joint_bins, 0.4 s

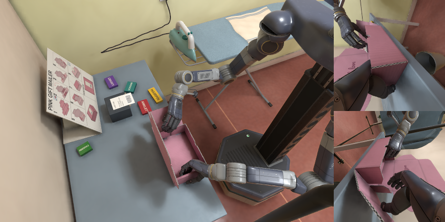R joints 41 31 -42 88 61 -63 -92, 595 -159 78, 68 4 -73, 12 98 16, 53, tips 15 13 124, 21 81 125, 4 81 125, -12 81 122, -27 83 109. L joints 39 38 -66 83 51 -47 -82, 605 94 21, 71 8 -70, -5 100 6, 11, tips 15 -31 124, 21 -56 126, 4 -59 125, -12 -55 122, -28 -55 109. Torso joints 543. Base. Camera 773 356 954, -20 -55 -81, -92 38 -3

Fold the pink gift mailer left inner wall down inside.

136 123 144 141 142 116 174 143 128 128 128 128 128 128 128 128 128 128 128 128 128 128 128 128 128 128 128 128 128 128 0 131 99 114 127 141 121 129 137 124 129 131 126 129 129 127 128 128 128 128
